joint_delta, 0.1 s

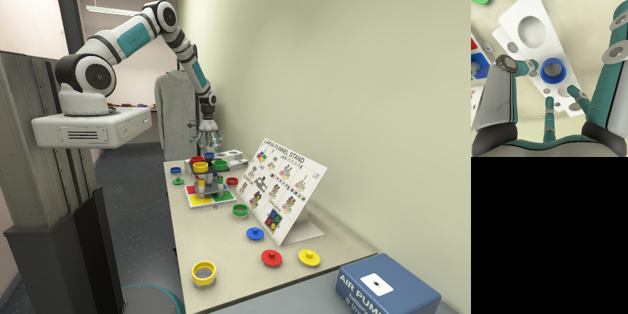R joints -56 48 95 -1 38 16, 377 469 142, 0 -1 -100, 76 65 -1, 70, tips 0 -43 147, 112 -37 129, 25 35 147, -25 35 147, -113 -36 129. Torso joints 865. Base. Camera 442 -684 473, 7 94 -32, 100 -7 2

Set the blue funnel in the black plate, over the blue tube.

R497524483502488509501t500500500i500500500m501500500r500500500l500500500 B500500500
